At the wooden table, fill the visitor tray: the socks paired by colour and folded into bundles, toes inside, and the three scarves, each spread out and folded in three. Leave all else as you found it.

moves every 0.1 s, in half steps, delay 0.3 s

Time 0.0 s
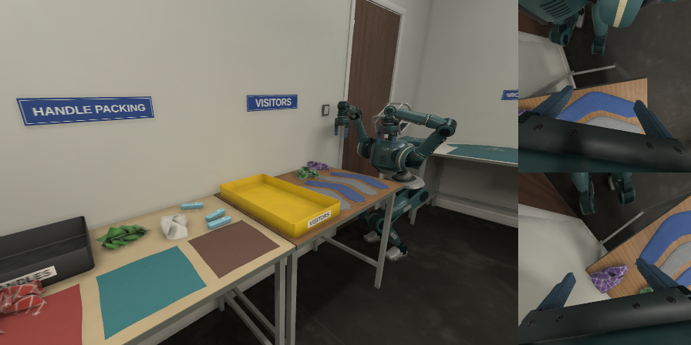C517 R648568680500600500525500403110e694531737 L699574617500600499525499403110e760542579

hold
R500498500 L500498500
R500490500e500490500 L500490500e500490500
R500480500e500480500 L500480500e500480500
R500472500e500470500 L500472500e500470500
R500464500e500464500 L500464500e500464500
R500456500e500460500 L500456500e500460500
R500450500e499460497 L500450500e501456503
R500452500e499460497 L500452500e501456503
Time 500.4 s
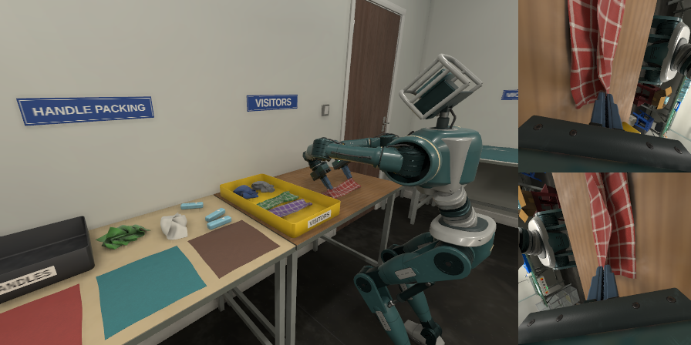C517 R631612573530576443448564557002e687563591 L590615540545576454539436433002e565551495

R496510505500500500503 L495506506500498500503
R494512508505500504500 L493506510503498502500
R490514513510502507500 L492506514510500507500
R488512516513502510500 L488504519514498511500
R486510519519502512500 L487504520519496512500
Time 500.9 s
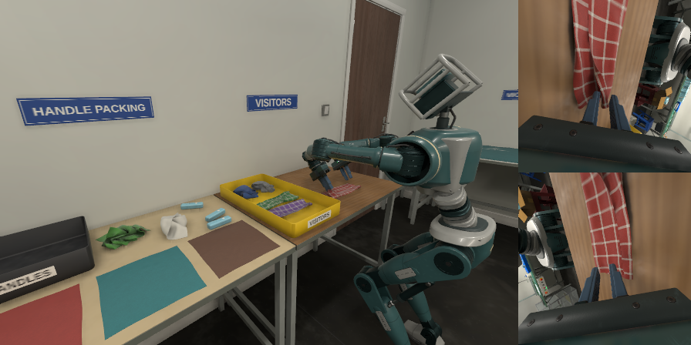C517 R630615575529577444448562558019e686564591 L589617541545577455540437433019e566551496

R483506522522504514500 L485502524520496513500
R482500524521504516504 L482498527521498516504
R482498524521504516500 L482496527522498517500
R482496524522504517505 L484494525524496515503
R484488518521504516500 L488486523522496514500
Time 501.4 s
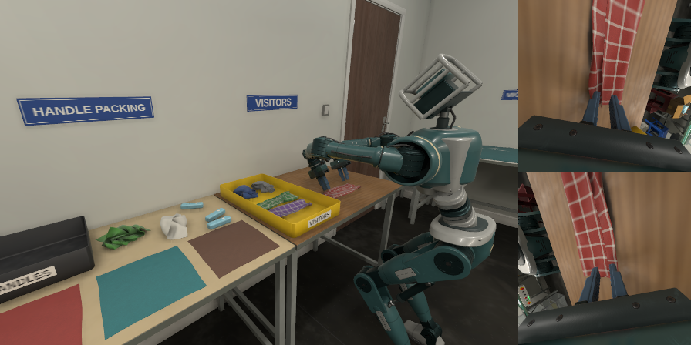C517 R626617580520587455443547567019e689561592 L586617546537587467547452426019e564548493

R486480515519504514505 L490478523520496513504
R487472510518502513500 L494472518519496512500e496466482
R491466506518502513505 L498468513518498513505e496466479
R496468495516502512500 L505466504518498513500e494468475
R501470486516502512505 L512470497517498510506
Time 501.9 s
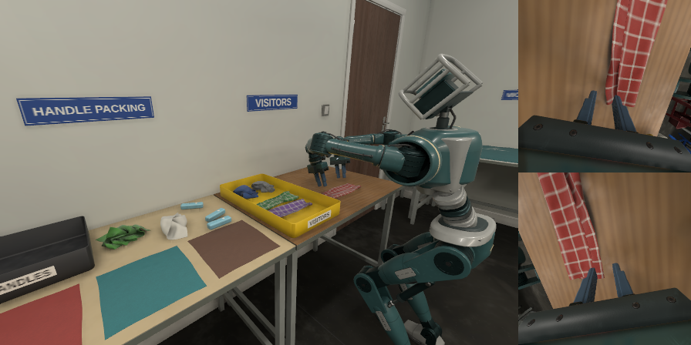C517 R621613585504597474440523577030e694556594 L582613553524597489555477420030e562541488

R508472473516502509500 L520472487516498509500
R512474467514502508500 L525474484511498508500
R511484478508502506500 L517484488506498505500
hold
R500502500 L500502500500500500500
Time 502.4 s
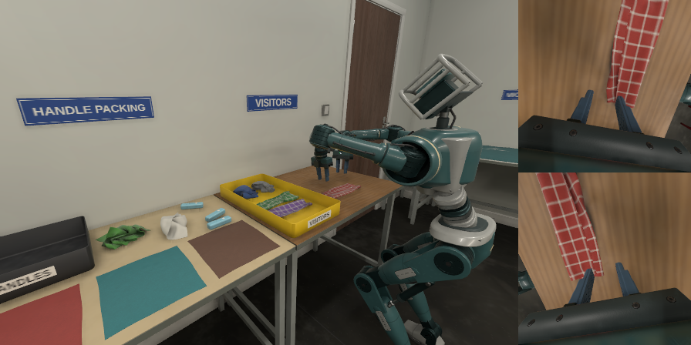C517 R622605581494599488440506580040e700550596 L585605553514599503558494419041e561533480

hold
L500500500
hold
R502510497498500499503 L502510497500500500504
R507526490498498499500 L506524492498498499500
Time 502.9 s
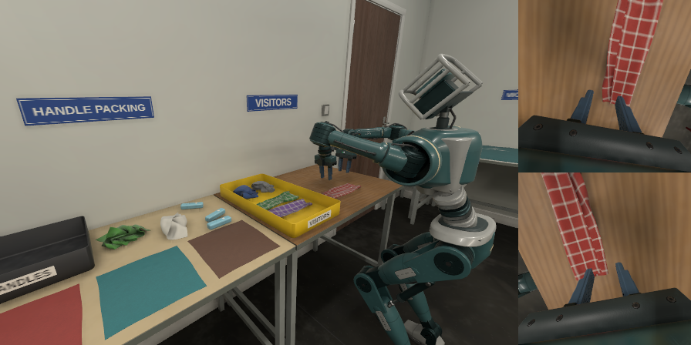C517 R623604579492599490441503580040e701550597 L587604552512599504559497419041e561532480

R510536487498498499503 L508536489497498498503
R510538487498498499500 L508536489
R509538492 L507534490498500499500
R506534495 L505534494
R502532497 L504532495
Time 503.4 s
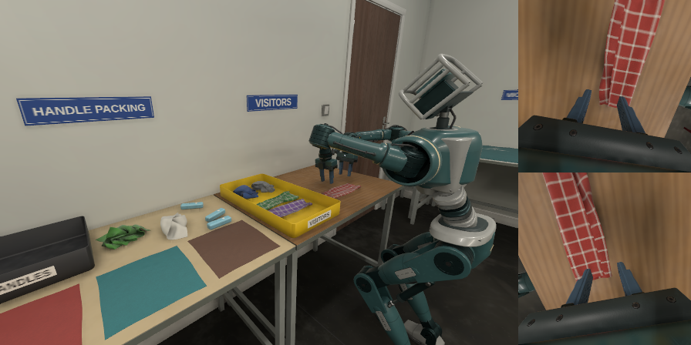C517 R624611577493599489440505580046e702553597 L588610550513599503559495420048e560535480

R501530498 L501530498
R500528500 L500528500500498500500
R500528500 L500528500e503506510
R500526500500498500500 L500526500
R500524500 L500522500
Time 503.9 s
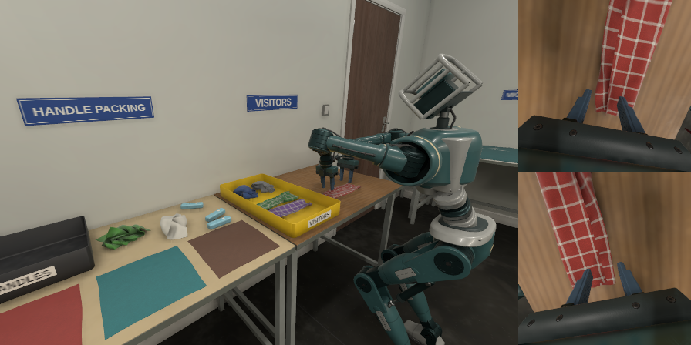C517 R625621576493599489440505580046e702558597 L589620549513599502560494420048e559539481

R500518500 L500518500
hold
hold
hold
hold
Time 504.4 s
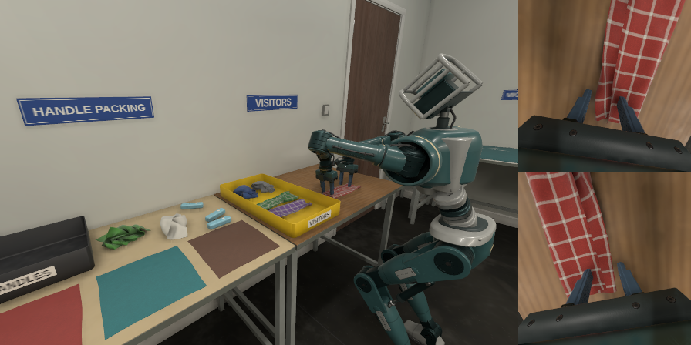C517 R625625576493599489439505579046e702560597 L589624549513599503560494420048e560541482

R501504498 L502502497
R504504495498500499494 L504502495498500499494
R505504494 L506502492
R506504492498500499490 L507502490498500499488
R507502490 L506502489
R507502490500500500492 L504502491500500500490
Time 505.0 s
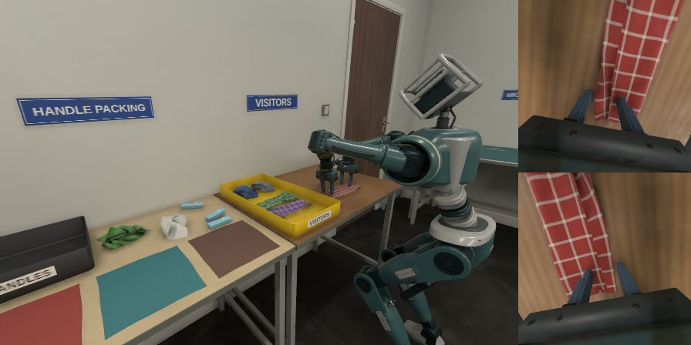C517 R626625576493599489439505579040e702560597 L589624548513599503560494420042e559541482

R506504492 L506502492500500500490
R506504495500500500493 L505502494498500499493
R505504494 L505502494
R504504495500500500494 L505502494500500500492
R506504492 L506502492
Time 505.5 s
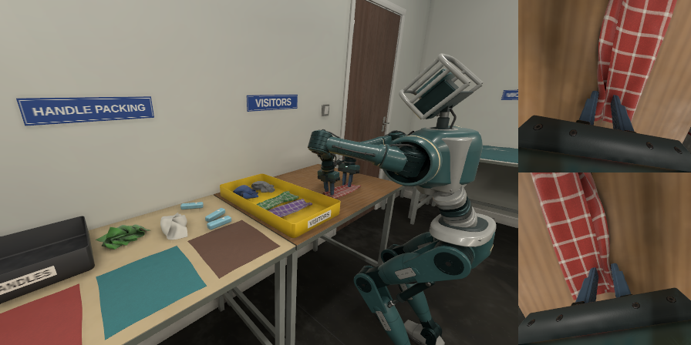C517 R627625573493599489439505579018e703560597 L591624546513599502560494420019e559540481

R508504493 L503502492
R506504495e500496500 L502502494
Re500496500
hold
R503504500498500499494 L500502500500500500494
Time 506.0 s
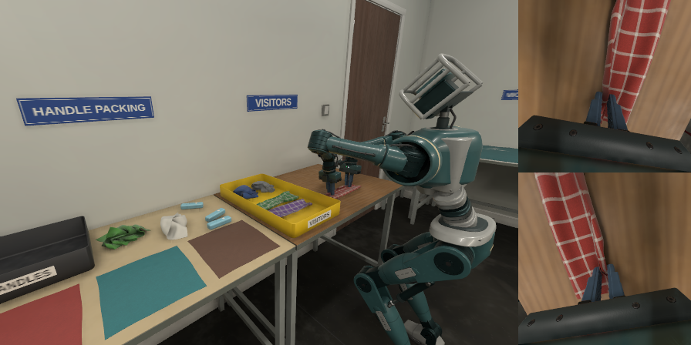C517 R628625572493599489439504579013e704560597 L592624544513599503560494420012e559540480

R503504500500500497494 L500502500500500500494
hold
hold
R500504500500500500500
hold
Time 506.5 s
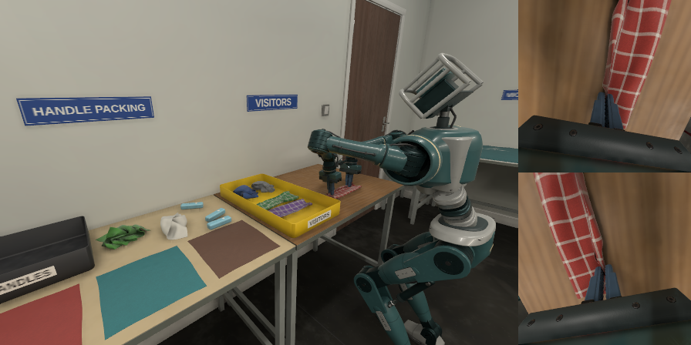C517 R628624572493599489439505579006e704559597 L592624544513599503560494420003e559540480

hold
R503504500500500500490
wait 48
R504492498 L501490496502500501500
R505478496503500500500 L500476493
R505468496 L500466493503500502500
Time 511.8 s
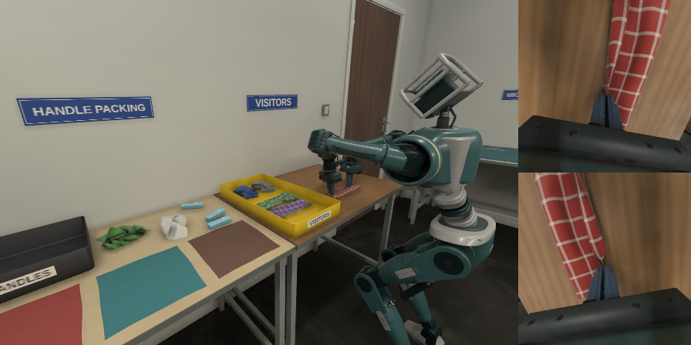C517 R629624572493599489439505579003e704559597 L592624544513599503560494420003e559540480

R506464495 L502464494
R506462495 L505462494
R506458495 L504458491
R506456492 L503456492
R506454492 L503454492499500502500
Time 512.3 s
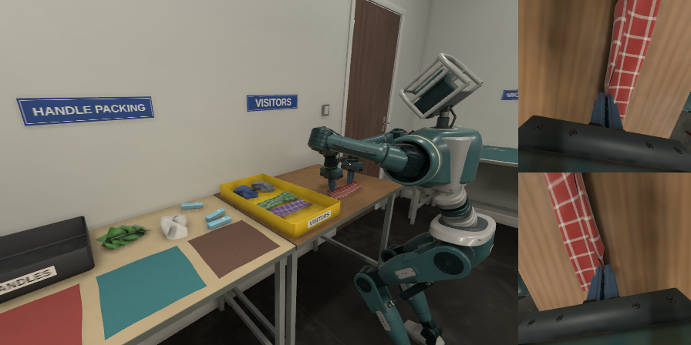C517 R630616570493599490439504579003e705555598 L593616542512599505560496420003e558535476

R506454495500500500500 L502454494
R504454498 L501454496
R501456498 L501456496e507476490
R502458501e500472497 L500456500
R502458501 L499458502
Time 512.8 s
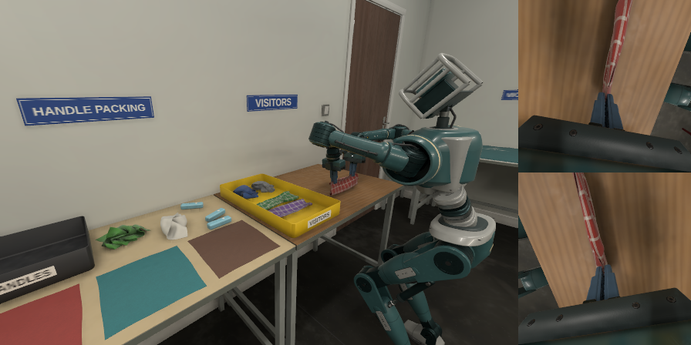C517 R631604569492599490439503579003e707550598 L595603541512599505560496420003e559530472

R499456502 L497458500
R499458502 L497460500
R500458503 L498458503
R499458504 L496458505
R496462505 L495462504
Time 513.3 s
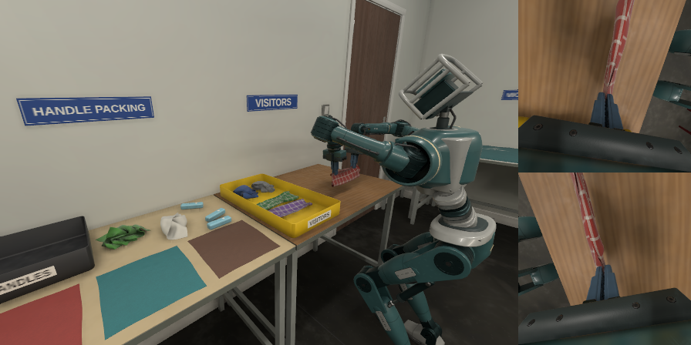C517 R631592569492599490439503579003e706543597 L594591541512599505560496420003e560525470

R498478503 L496478502
hold
hold
hold
hold
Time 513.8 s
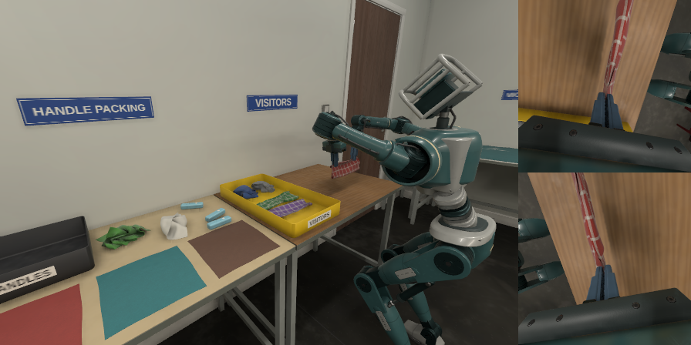C517 R631584569492599490439504579003e706540596 L594583542512599505560496420003e561523470

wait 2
B500502500
B499505500
B498509500
B497512500
B496515500
B496518500
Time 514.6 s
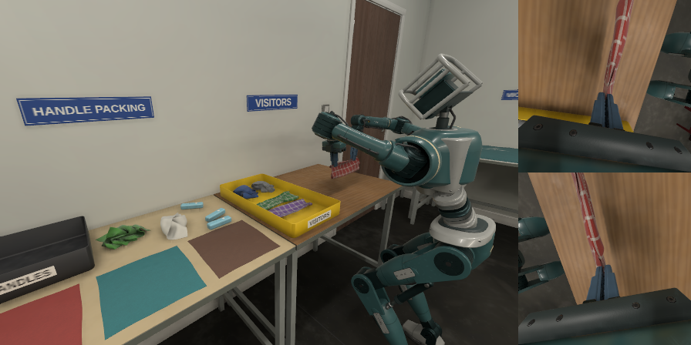C517 R629584567492599490439504579003e704540595 L592583539512599505560496420003e560523468

B496521500
B495524500
B494526499
B493529499
B493531500
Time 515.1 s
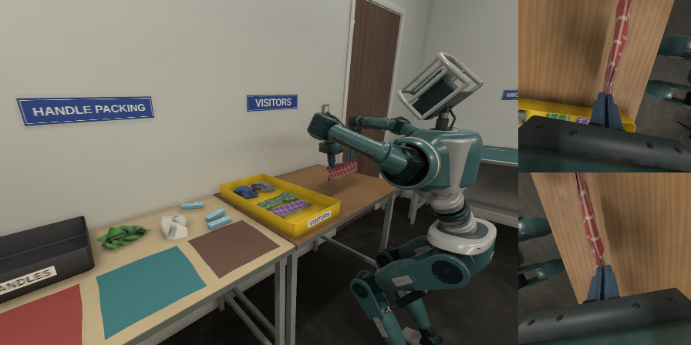C517 R622584560492599489439504579003e697540586 L586583532512599505560496420003e553523460

B493533500
B493534500
B492536499
B492537499
B491538500
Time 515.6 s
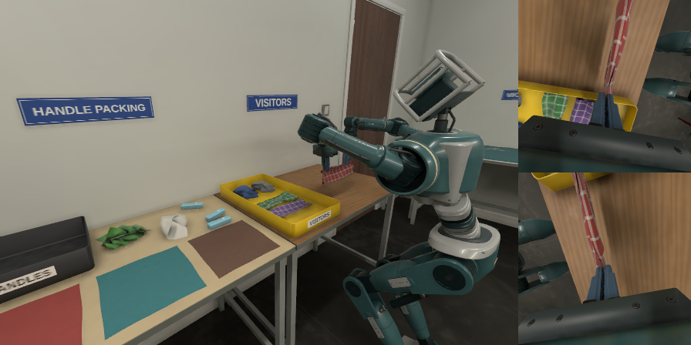C517 R611584546492599490439504579003e686540573 L574583518512599505560496420003e541523447

B491538500
B491539500
B492539499
B492538499
B492537500
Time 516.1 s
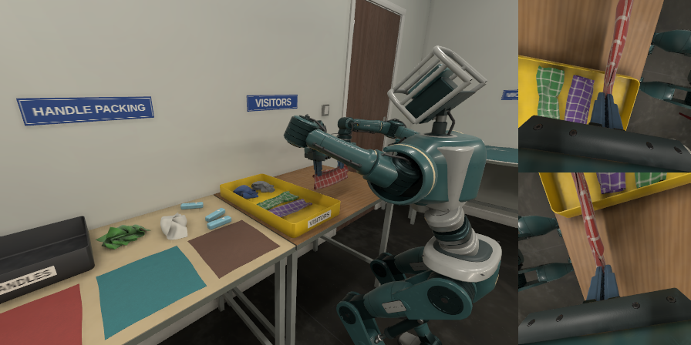C517 R596584528492599490439504579003e673540556 L559583500512599505560496420003e528523430

L500500500 B492536500
B492535500
B493533499
B493531499
B493529500
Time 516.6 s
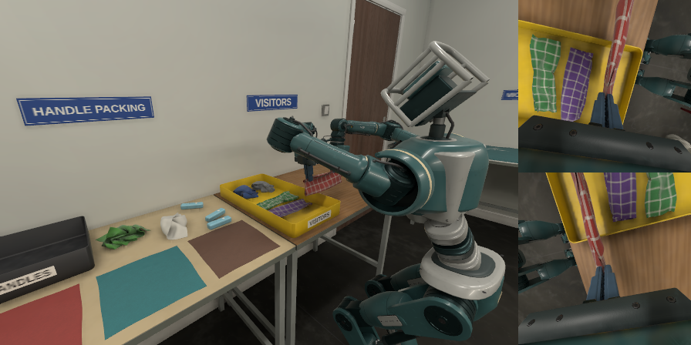C517 R584584513492599490439504579003e659540540 L547583486512599505560496420003e514523414

B494527500
B495525500
B495522500
B496519500
R502500501 B497515500
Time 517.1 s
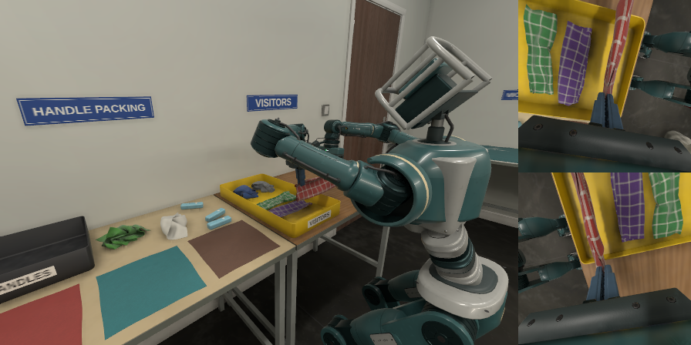C517 R574584501492599490439504579003e649540528 L537583474512599505560496420003e504523402

B497512500
B498509500
B499506500
hold
hold
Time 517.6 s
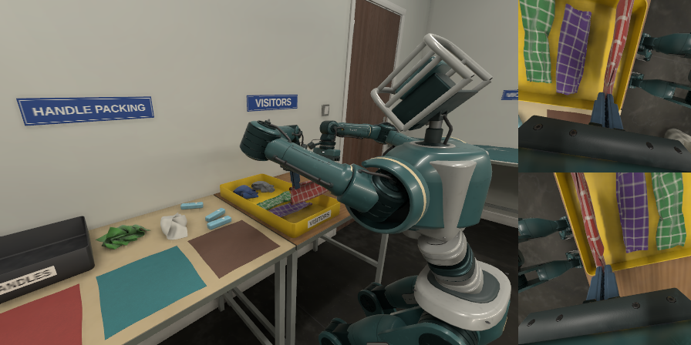C517 R569584495492599490439504579003e644540521 L532583467512599505560496420003e498523396

hold
hold
hold
R500500500 L500500500
hold
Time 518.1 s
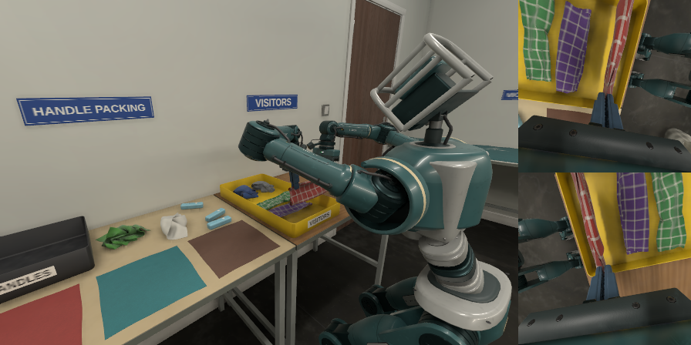C517 R568584495492599490439504579003e643540521 L531583467512599505560496420003e498523396

hold
R499518492497500498500 L498516489497500498500
R499534482494498495500 L497534480494500495500
R498542479492498494500 L495542479494500495500
R499542482494498495500 L498542479494502495500
R502544484494498495500 L501542481492502497500
R502546487493500492500 L503544485491500496500
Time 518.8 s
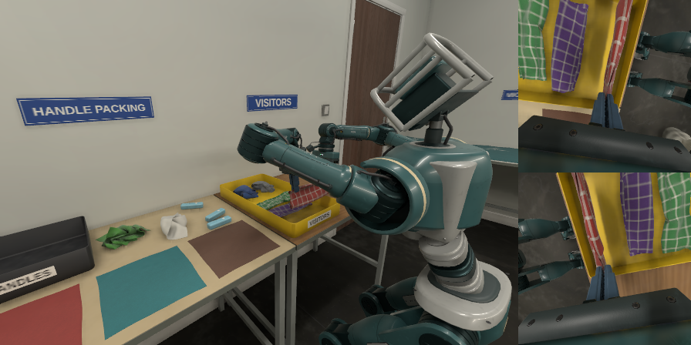C517 R568589492495599486439507579003e641543521 L531588464515599502560492420003e496526395

R506548489493500492500 L505548486492500494500
R508550489492498494500 L507548488492502494500
R509548492492498494500 L507546490492502494500e499516514
R506546495494500495500 L505544494494502495500
R501538498 L500538500
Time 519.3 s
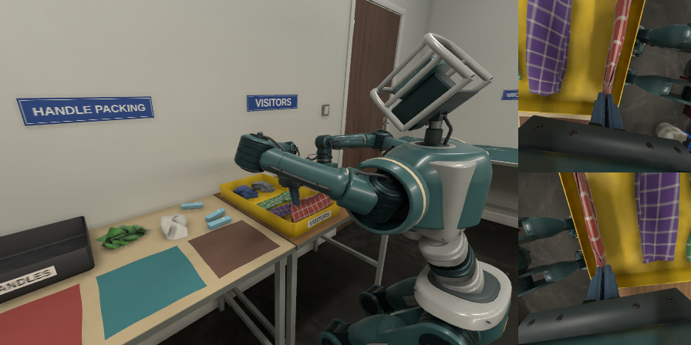C517 R568601488500598480439516577003e639550522 L532601460520598495558484420003e494532396

R498532503 L496530505
R493528510 L493528510
R489528514 L489528514
R483534523503500502500 L485532521503498502500
R481538529506500505500 L481536529506498505500
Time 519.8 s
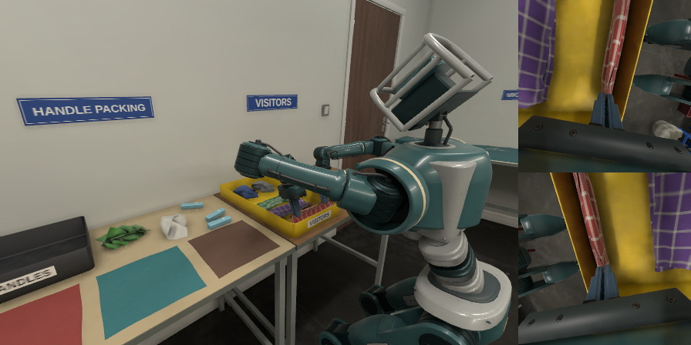C517 R569612487503597476439521576003e639556521 L532611460522597491557479420003e494536399

R485528524506502505500 L484528525506500505500
R487514518505502504500 L487516518505500504500
R492508511505500504500 L492508511505498504500
R494506508503500502500 L494506508
L498502503502500501500
